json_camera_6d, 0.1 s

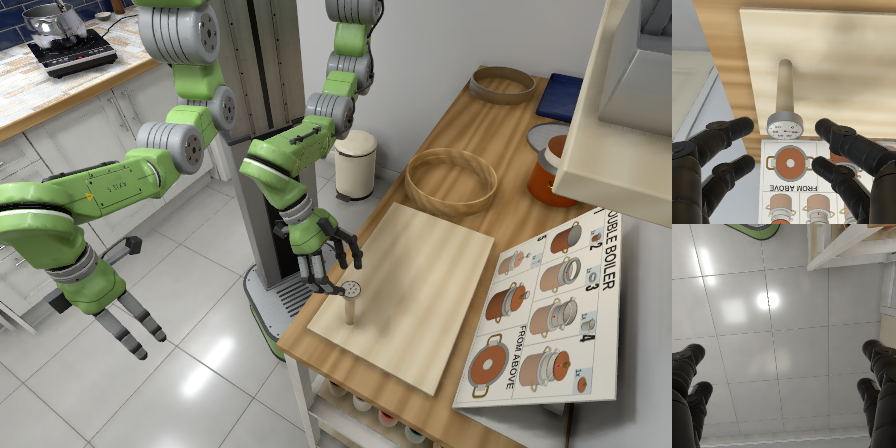R -361 164 631, 2 69 72, 83 40 -40, 126, tips 18 -74 147, 18 74 147, -18 74 147, -18 -74 147. L 12 99 715, 47 77 43, 50 -63 59, 50, tips 19 33 146, 18 -33 147, -18 -33 146, -18 33 146. Base. Camera 1614, -2 -69 -72
{"right": {"position": [-0.361, 0.164, 0.631], "rotation": [0.563, -0.605, 0.563, 0.826, 0.395, -0.401], "gripper": 0.126, "thumb": [0.018, -0.074, 0.147], "index": [0.018, 0.074, 0.147], "middle": [-0.018, 0.074, 0.147], "ring": [-0.018, -0.074, 0.147]}, "left": {"position": [0.012, 0.099, 0.715], "rotation": [-0.726, 0.069, 0.685, 0.498, -0.634, 0.591], "gripper": 0.050, "thumb": [0.019, 0.033, 0.146], "index": [0.018, -0.033, 0.147], "middle": [-0.018, -0.033, 0.146], "ring": [-0.018, 0.033, 0.146]}, "base": [0.000, 0.000, 0.000]}

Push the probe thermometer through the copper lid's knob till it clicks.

{"right": {"position": [-0.361, 0.164, 0.631], "rotation": [0.563, -0.605, 0.564, 0.826, 0.396, -0.401], "gripper": 0.126, "thumb": [0.018, -0.074, 0.147], "index": [0.018, 0.074, 0.147], "middle": [-0.018, 0.074, 0.147], "ring": [-0.018, -0.074, 0.147]}, "left": {"position": [0.012, 0.102, 0.718], "rotation": [-0.726, 0.069, 0.685, 0.498, -0.634, 0.591], "gripper": 0.052, "thumb": [0.019, 0.036, 0.146], "index": [0.018, -0.036, 0.147], "middle": [-0.018, -0.036, 0.146], "ring": [-0.018, 0.036, 0.146]}, "base": [0.000, 0.000, 0.000]}
